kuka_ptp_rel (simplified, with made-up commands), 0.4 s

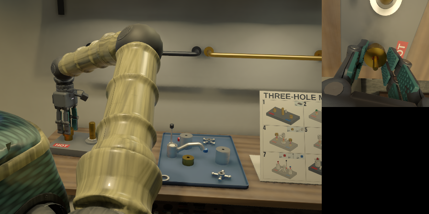R joints 118 -12 58 65 132 72 151, 764 314 81, 0 0 -100, -100 -2 0, 38. Torso joints 492. Base. Camera -203 -393 536, 90 31 -30, 33 -94 2

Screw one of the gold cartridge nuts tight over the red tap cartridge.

PTP_REL {A1 0.00, A2 0.01, A3 0.01, A4 0.01, A5 0.02, A6 -0.01, A7 0.13}
GRIP(47.9)
